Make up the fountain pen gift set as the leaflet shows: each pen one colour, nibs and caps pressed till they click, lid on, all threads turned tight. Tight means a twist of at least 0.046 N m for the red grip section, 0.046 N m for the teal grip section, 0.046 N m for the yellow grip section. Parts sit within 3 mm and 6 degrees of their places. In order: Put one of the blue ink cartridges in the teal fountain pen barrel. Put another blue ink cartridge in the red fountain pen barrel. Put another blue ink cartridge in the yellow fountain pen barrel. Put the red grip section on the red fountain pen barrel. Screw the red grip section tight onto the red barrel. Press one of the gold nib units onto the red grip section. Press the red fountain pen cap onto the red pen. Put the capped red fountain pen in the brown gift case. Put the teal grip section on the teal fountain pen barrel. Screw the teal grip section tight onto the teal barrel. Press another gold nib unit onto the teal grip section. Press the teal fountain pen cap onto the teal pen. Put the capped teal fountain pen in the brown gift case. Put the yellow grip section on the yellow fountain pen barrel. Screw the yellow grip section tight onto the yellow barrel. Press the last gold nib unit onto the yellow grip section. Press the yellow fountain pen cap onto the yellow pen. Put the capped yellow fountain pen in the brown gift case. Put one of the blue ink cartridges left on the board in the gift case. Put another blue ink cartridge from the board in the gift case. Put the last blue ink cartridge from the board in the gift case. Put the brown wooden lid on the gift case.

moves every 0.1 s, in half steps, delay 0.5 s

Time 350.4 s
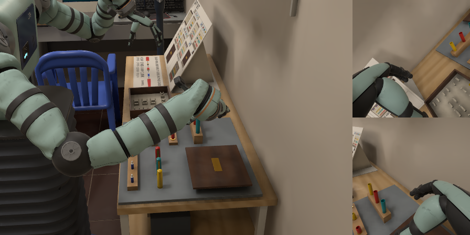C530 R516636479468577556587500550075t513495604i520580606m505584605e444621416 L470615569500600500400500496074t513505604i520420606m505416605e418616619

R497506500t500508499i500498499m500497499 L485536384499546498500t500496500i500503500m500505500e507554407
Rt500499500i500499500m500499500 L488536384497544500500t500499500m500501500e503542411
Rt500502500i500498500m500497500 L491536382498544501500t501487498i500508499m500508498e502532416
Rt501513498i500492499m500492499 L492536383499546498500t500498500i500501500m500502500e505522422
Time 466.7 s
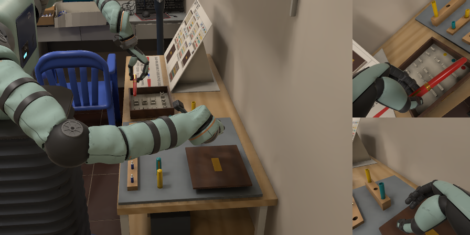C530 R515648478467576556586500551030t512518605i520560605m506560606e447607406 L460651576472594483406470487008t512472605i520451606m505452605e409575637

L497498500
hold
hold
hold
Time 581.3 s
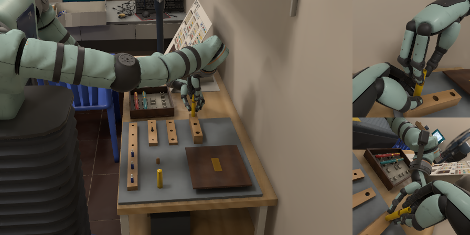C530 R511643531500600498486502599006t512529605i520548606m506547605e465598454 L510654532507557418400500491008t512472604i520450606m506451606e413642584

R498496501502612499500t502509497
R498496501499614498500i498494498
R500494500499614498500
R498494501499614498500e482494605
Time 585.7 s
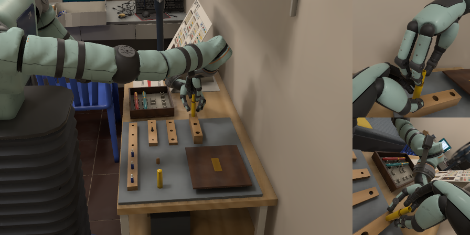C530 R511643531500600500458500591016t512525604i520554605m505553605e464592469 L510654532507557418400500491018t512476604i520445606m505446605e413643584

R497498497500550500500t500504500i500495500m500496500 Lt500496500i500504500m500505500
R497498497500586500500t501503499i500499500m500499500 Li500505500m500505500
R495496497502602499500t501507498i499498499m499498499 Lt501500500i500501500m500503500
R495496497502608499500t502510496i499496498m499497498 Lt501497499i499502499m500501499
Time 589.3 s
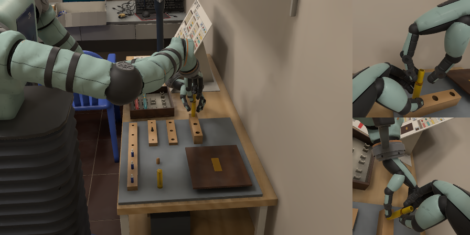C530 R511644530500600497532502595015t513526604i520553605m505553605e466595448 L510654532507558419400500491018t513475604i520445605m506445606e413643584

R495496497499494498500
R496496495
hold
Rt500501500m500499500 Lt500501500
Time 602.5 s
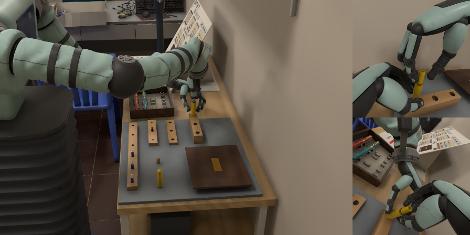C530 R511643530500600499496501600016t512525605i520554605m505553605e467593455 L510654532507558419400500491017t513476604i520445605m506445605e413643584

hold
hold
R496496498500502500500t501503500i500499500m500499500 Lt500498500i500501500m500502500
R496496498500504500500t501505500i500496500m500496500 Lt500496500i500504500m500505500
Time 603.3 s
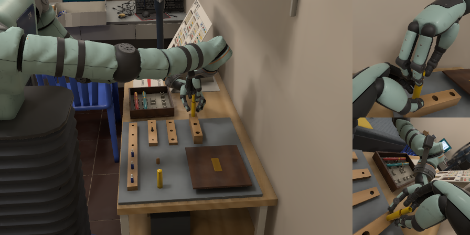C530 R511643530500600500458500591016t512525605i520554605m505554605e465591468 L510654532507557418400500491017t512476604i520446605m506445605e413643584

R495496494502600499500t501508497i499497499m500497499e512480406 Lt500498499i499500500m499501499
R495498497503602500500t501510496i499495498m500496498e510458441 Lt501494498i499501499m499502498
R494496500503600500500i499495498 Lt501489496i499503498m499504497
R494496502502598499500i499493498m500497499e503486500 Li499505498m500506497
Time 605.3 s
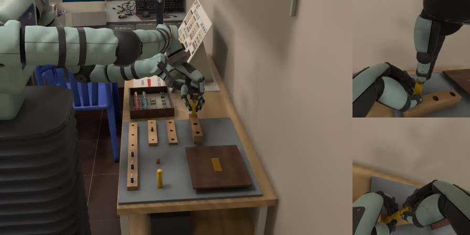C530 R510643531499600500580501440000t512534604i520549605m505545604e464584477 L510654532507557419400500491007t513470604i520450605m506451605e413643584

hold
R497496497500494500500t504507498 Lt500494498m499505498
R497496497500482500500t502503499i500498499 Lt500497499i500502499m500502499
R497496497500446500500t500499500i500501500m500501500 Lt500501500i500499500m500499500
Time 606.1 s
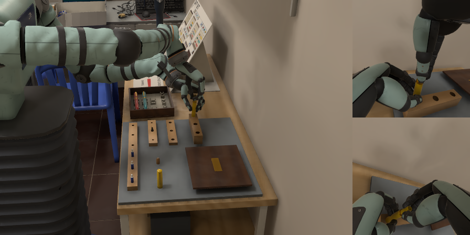C530 R511643531499600500582500443001t512533604i520548605m505545604e464584475 L510654532507557418400500491006t513470604i520449605m505451605e413643584

R497498500501388502500 Li500499500
R499498498503392500500t500496500i500501500m500504500 Lt500502500m500498500
R500496497503396500500t501497500m500503500 Lt500502500
R502494499501396502500m500503501
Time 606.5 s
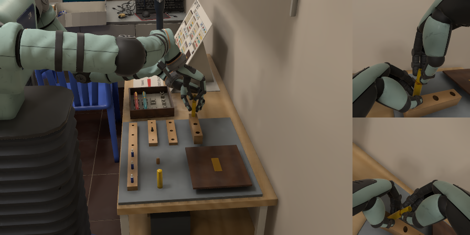C530 R511643531499600499600501509005t512531604i520551605m505546604e468584455 L510654532507557418400500491010t513471604i520447605m506449605e413643584

R500496500503394503500
R498496501504400502500
R498496501503412500500t500499500 Lt500501500
R498496501500422500500
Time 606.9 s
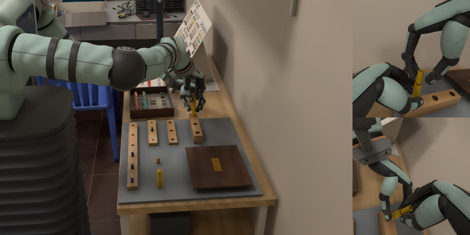C530 R510644530500600498559502581013t512527604i520554605m505551604e468587445 L510654532507557418400500491015t513474604i520446605m506446605e413643584

R496496501500450500500
hold
R495496497
R496496495499500498500
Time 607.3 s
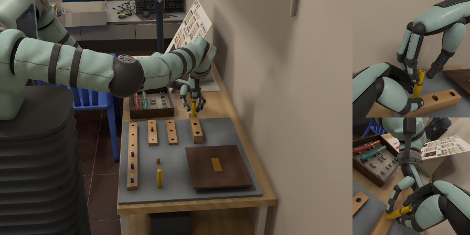C530 R511643530500600500487500599015t512526604i520553605m505553605e466592458 L510654532507558419400500491017t513475604i520446605m506446605e413643584

hold
hold
hold
R493496498
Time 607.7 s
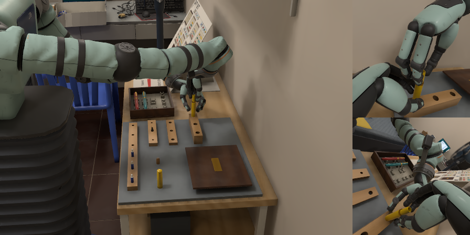C530 R511643531500600501458500591016t512525604i520553605m505553605e465591469 L510654532507557418400500491017t513476604i520446605m506446605e413643584

hold
hold
hold
hold
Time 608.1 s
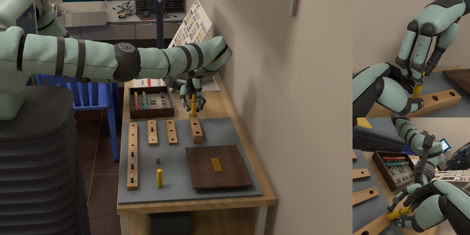C530 R511643531501600500458500591016t512525604i520553605m505553605e465590469 L510654532507557418400500491017t513476604i520446605m506446605e413643584

R496496498500502500500t500504501i500495500m500495500 Lt500496500i500505500m500505500
R497496500500504500500
R497498497500506500500t500504500i500494500m500495500 Li500505500m500505500
R497496497500514500500i499498500m500499500 Lt500497501i500505500m500506500
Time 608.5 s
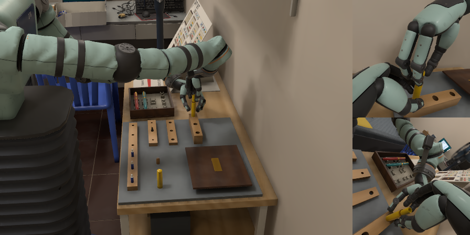C530 R511643531501600500458500591016t512525604i520553605m505553605e465591468 L510654532507557418400500491017t513476604i520446605m506446605e413643584

R497496497500548500500t501506498i499497499m500498499 Lt500497501i500501500m500506500
R496498495500582500500t501508497i499496498m500497498e513504399 Lt500498500m500500499
R495498494502596499500 Lt500496499i499503499m499502498
R495496497502600499500t501508498i499495498m500497499 Lt501493497i499506498m499504497
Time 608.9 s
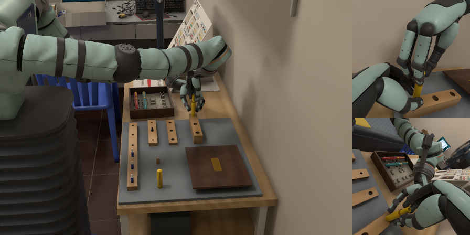C530 R511643531500600500460500592008t512528605i520549606m505549605e465591467 L510654532507557418400500491010t513473604i520450605m506450606e413643584

R494496500502600499500t502508498i499494498m500497499 Lt501490496i498508497m499507497
R494496502503598500500
R496496501503600500500 Lm500507497
R498496501502606499500t503508498i498494498 Lt502490497i499507498
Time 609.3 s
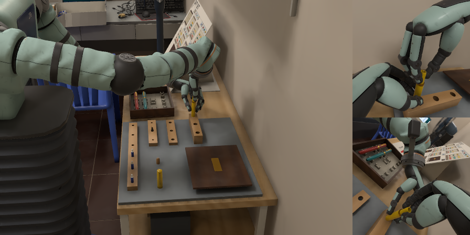C530 R511644530500600498513502599003t512532603i520548605m505546604e467590449 L510654532507557418400500491008t513472605i521450606m506451606e413642584

R498496501499610498500m500498499
R500496500499612498500
R498496501499614498500e484494598
R497496500499614498500
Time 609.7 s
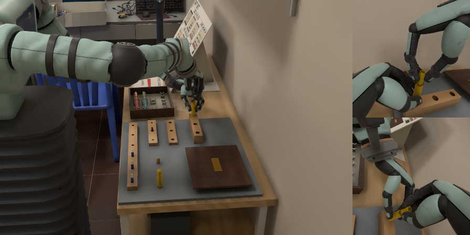C530 R510644530499600499578501563001t511533604i521547605m505545604e469582447 L510654532507557418400500491006t512471604i520452605m505452605e413642584

R497496500496600498500
R496494498497556500500t504509497i499493498m500500501
hold
Rt504506498i499494498m500501501
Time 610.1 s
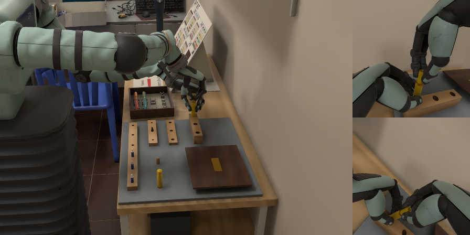C530 R511643531499600501598501482001t511532604i520547605m505544603e468580464 L510654532507558419400500491006t512470604i521451606m506452605e413642584

Rt504505499i499496499
Rt502504499i499497499 Lt501494498i499505498m499504498
R497498500500494500500t501500499i499500499m500504501 Lt500499500i500501500m500501500
R497498500500476500500t501495500i500505499m500508501 Lt500501500i500499500m500499500
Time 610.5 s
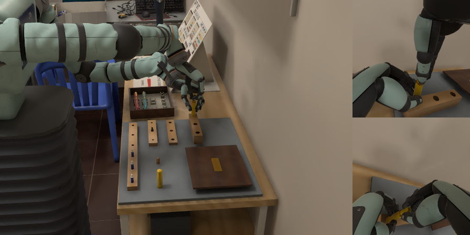C530 R511643531499600500580501440000t511533604i521547605m505544604e464581477 L510654532507557418400500491006t513470604i521451606m506452605e413642584

R497498497500436500500t501492501i500507500m500510502 Lt500502500i500499500m500499500
R499498496500402500500t501492500i500507500m500509501 Lt500502500i500498500m500498500
R498500494501390502500t501495500e520504401 Lt500502500i500497500m500498500
R498502494501388502500i499502500m500502500 Lt500503500i500496500m500496500
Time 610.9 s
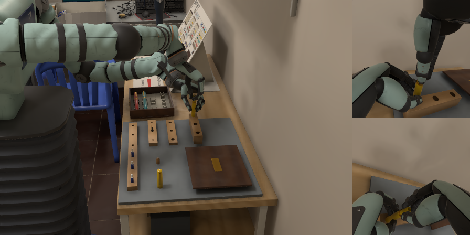C530 R510643531499600500581500442002t512532604i521548606m505545604e464581477 L510654532507557418400500491007t513471604i521451606m506451605e413642584

R497502497501386502500t500499500 Li499496500m500496500
R497504497501388502500
R497504497503394500500 Li499499499
R500502497503400500500 Lm499500499
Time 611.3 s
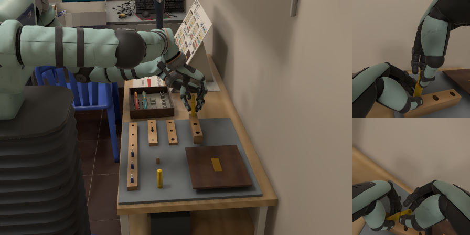C530 R510644531499600499600501503018t513524604i521555605m505555605e468581460 L510654532507557418400500491012t512473604i521448606m506449606e413642584

R502500499501402502500
R500502500501400502500
R498502501503406503500
R497502500501418502500
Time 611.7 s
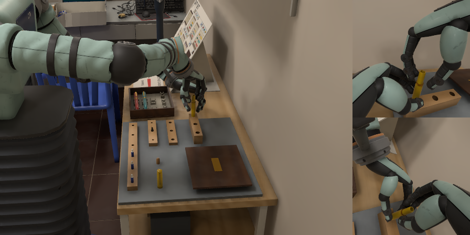C530 R510645530500600498564501577020t513523604i520555605m505555605e468584446 L510654532507557418400500491018t512475604i520445606m506445606e413642584

R499500498502426499500
R497498500502446499500
R493498501499476498500
hold
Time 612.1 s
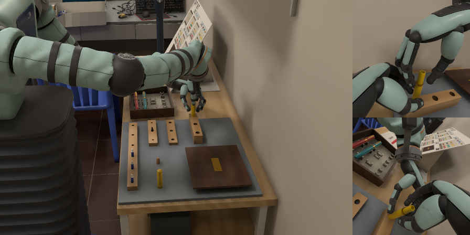C530 R511646530500600499495501600020t513523604i520555605m505555605e467592454 L510654532507558419400500491017t512476604i520445605m505446605e413642584

R496496495
hold
hold
R496496495498502501500t500503500i500497500m500497500 Lt500498500i500502500m500502500
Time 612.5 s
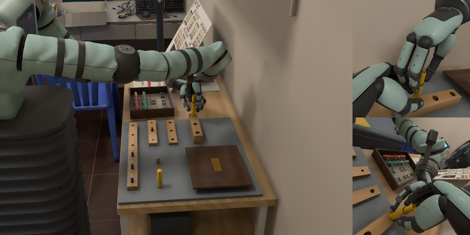C530 R511646531500600501457499590020t513523604i520555605m505555605e464591470 L510654532507557418400500491017t512476604i520445605m505446605e413642584

R496496495498504501500t500505500i500495500m500495500 L499496498499500498500t500496500i500504500m500504500
R495496497500508500500
R497496497500516500500t500504500i500495500m500495500 Lt500496500i500504500m500504500
R499496496500546500500t500504500i500495500m500495500 Lt500497500i500504500m500504500
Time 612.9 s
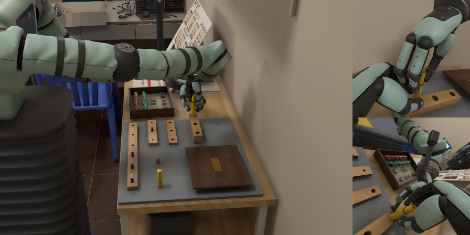C530 R511646531501600500457500590020t513523604i520555605m505555605e464591470 L510654532507557418400500491017t512476604i520445605m505446605e413642584

R497496497500578500500i500495500m500495500e518502398 Lt500500501i500504500m500504500
R493498495502590499500t500499500i500499500m500499500 Lt500498499i500501499m500501499
R495498497502596499500t501506498i499497499m500497498 Lt501491497i499504498m500503498
R496496498503596500500t502512496i499495498m500495497 Lt502485494i499506497m500505497
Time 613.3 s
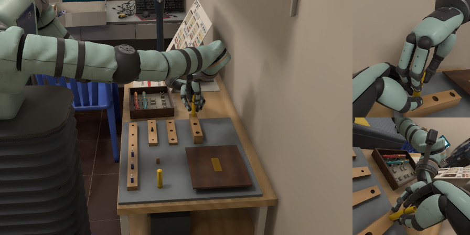C530 R511646530500600499464501593010t513528604i520551605m505551605e465592466 L510654532508557418400500491010t512472604i520449605m505449605e413642584

R494498500503594500500t503517494i498493497m500493496e505462493 Lt502484494m500506497
R496498501502594499500e500494513 Li499507498m499507497
R497496500502602499500i498492497m499492496 Lt502487495i498507498
R497496500502610499500m499491496 Lt502492497i498505498m499505498
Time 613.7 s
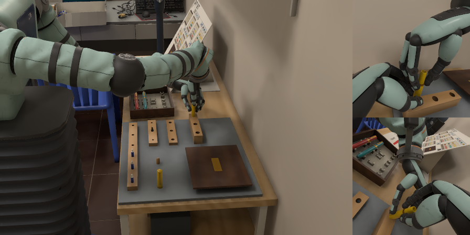C530 R511646530500600498529502596008t512528604i520548606m505548606e468588447 L510654532508557418400500491008t512471604i520450605m505451605e413643584

R498496501499612498500
R498496501497614500500e487498598 L497498500
R497496500497614500500
R497496500496608498500
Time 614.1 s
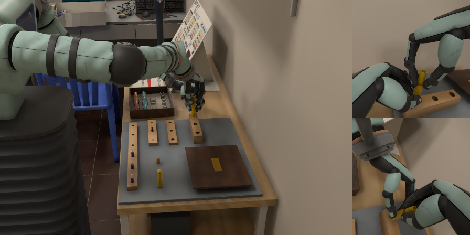C530 R510646530499600500586501551005t512531604i520547605m506549605e469583449 L510654532508557418400500491006t512469603i520450605m505451605e413643584

R494496500496570498500
hold
R497496497500504500500 Lt503493498i499507498
Lt504491498i499508498m500505498
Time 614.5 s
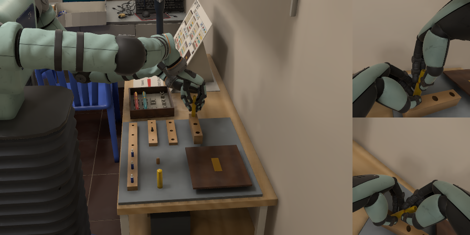C530 R511647530499600501594501467004t511531604i520546605m505549605e466583468 L510654532508557418400500491006t512469603i519449605m505451605e413643584

Rt504512496i499495498m500492496 Lt503493498i499506498m500504498
R496496498500494500500t502505499i500498500m500497499 Lt501497499i500502499m500502499
R496496498500490500500t500499500i500501500m500501500 L497496497t500501500i500499500m500499500
R497496497500492500500i500501500 Lt500502500i500499500
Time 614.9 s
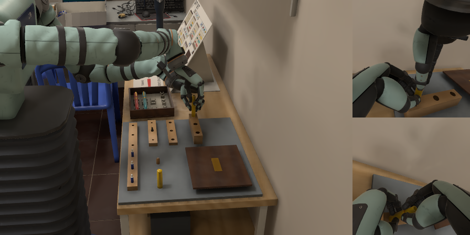C530 R511646531500600500580500440004t511531604i520546605m505549605e463584477 L510654532508557418400500491004t511468603i519450605m505452604e413643584

R497496497500492500500t500498500i499502500m500502500 Lt500502500i500498500m500498500
R497498497500456500500t500498500i500502500m500502500 L499496496t500502500m500498500
R499498498500414500500t500495500i500506500m500505500e525496418 Lm500498500
R499496496501394502500t501496500i500507499m500505499
